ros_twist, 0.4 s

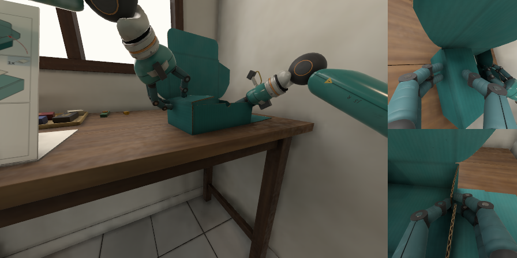R 604 -319 38, 79 33 -51, 40 -92 3, 0, tips 0 -8 145, 12 8 146, -12 5 145. L 562 -97 86, 60 -47 -65, -9 -85 53, 35, tips 0 27 145, 12 -26 146, -12 -25 146. Base. Head -18 16. Camera 177 -28 104, 91 -30 -27, -31 -95 0

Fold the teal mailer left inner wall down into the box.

right_twist: {linear: {x: 0.000, y: 0.000, z: 0.000}, angular: {x: 0.00, y: 0.00, z: 0.00}}
right_gripper: {position: 0.000}
right_thumb: {thumb_x: 0.000, thumb_y: 0.000, thumb_z: 0.000}
right_index: {index_x: 0.000, index_y: 0.000, index_z: 0.000}
right_middle: {middle_x: 0.000, middle_y: 0.000, middle_z: 0.000}
left_twist: {linear: {x: 0.009, y: -0.014, z: -0.011}, angular: {x: 0.40, y: -0.17, z: 0.24}}
left_gripper: {position: 0.037}
left_thumb: {thumb_x: 0.000, thumb_y: -0.003, thumb_z: 0.000}
left_index: {index_x: 0.000, index_y: 0.003, index_z: 0.000}
left_middle: {middle_x: 0.000, middle_y: 0.000, middle_z: 0.000}
cmd_vel: {linear: {x: 0.000, y: 0.000}, angular: {z: 0.000}}
head: {pan: 0.00, tilt: 0.00}
